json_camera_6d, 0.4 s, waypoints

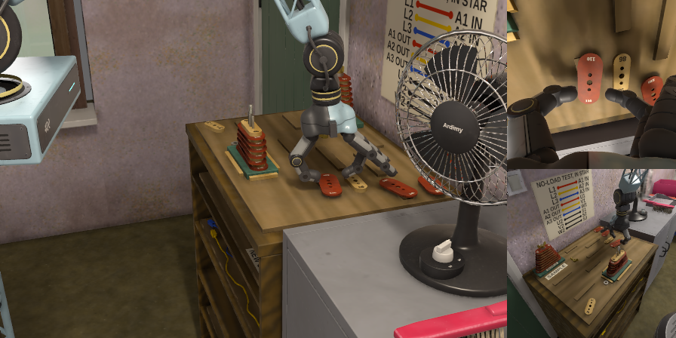R 169 19 1376, 11 90 42, 99 -13 2, 45, tips 0 -35 158, 30 125 157, 0 33 160, -30 124 157. Camera 642, -1 -91 -42
{"arm": {"position": [0.169, 0.019, 1.376], "rotation": [-0.071, -0.419, 0.905, 0.992, -0.127, 0.019], "gripper": 0.045, "thumb": [0.000, -0.035, 0.158], "index": [0.030, 0.125, 0.157], "middle": [0.000, 0.033, 0.160], "ring": [-0.030, 0.124, 0.157]}}

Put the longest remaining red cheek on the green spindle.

{"arm": {"position": [0.169, 0.037, 1.384], "rotation": [-0.072, -0.419, 0.905, 0.992, -0.127, 0.020], "gripper": 0.046, "thumb": [0.000, -0.036, 0.158], "index": [0.030, 0.124, 0.157], "middle": [0.000, 0.033, 0.160], "ring": [-0.030, 0.124, 0.157]}}
